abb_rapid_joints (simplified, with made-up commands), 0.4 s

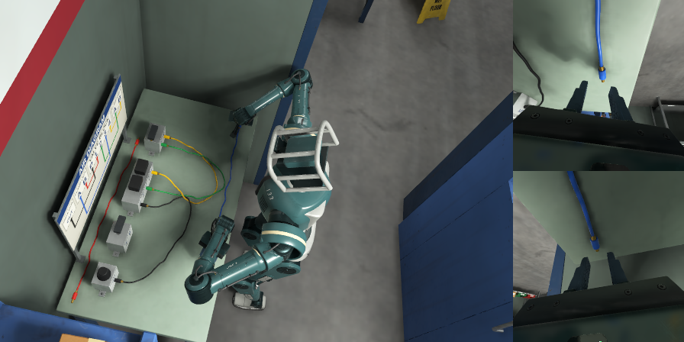R joints 97 90 -124 129 -130 90 -44, 290 -469 56, 1 -50 -86, 100 2 0, 32. L joints 88 43 -119 139 59 -101 169, 293 241 56, 19 46 -87, -93 37 0, 39. Torso joints 462. Base. Camera 268 835 1910, -5 -49 -87, -97 -18 15
T_ROB_R: MoveAbsJ [97.1,89.6,-124.2,128.9,-130.0,90.1,-44.4], v10, fine, tool0;
T_ROB_R: g_MoveTo 32.4;
T_ROB_L: MoveAbsJ [87.6,42.5,-119.0,139.0,59.2,-101.4,169.4], v10, fine, tool0;
T_ROB_L: g_MoveTo 39.4;
Set_torso [462.2];
Set_base [0.0,0.0,0.0];

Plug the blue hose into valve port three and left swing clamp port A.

T_ROB_R: MoveAbsJ [91.8,84.9,-127.0,125.3,-132.6,84.8,-37.6], v100, fine, tool0;
T_ROB_L: MoveAbsJ [82.3,41.4,-122.6,135.7,51.8,-98.9,169.5], v100, fine, tool0;
Set_base [0.2,0.0,0.0];
